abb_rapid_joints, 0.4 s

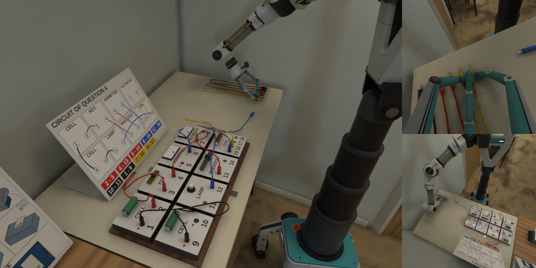R joints 62 51 -113 52 120 -88 -28, 300 -513 7, -66 27 -70, 73 43 -53, 14, tips 0 -2 198, 15 10 197, 18 -10 179. Torso joints 518. Base. Camera 444 753 711, 9 -79 -60, -99 -12 0
MoveAbsJ [62.4,51.1,-112.9,51.9,119.7,-88.2,-28.3], vmax, fine, tool0;
g_MoveTo 14.4;
Set_thumb [0.0,-1.6,197.7];
Set_index [15.1,10.1,197.3];
Set_middle [18.2,-10.4,178.5];
Set_torso [517.9];
Set_base [0.0,0.0,0.0];

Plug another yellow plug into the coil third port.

MoveAbsJ [64.8,53.5,-113.3,57.0,119.1,-88.2,-25.6], vmax, fine, tool0;
g_MoveTo 0.0;
Set_thumb [0.0,8.1,194.0];
Set_index [1.1,1.0,191.8];
Set_middle [17.7,-10.7,178.3];
Set_base [0.1,0.1,0.0];
